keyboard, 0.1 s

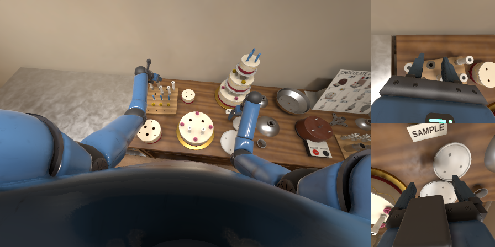R 350 744 389, 0 100 0, 99 0 -11, 94. L -215 707 712, 19 78 59, 95 0 -31, 44. Base. Camera 854, 0 90 43, 100 0 0

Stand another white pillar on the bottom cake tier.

L> a1 f6
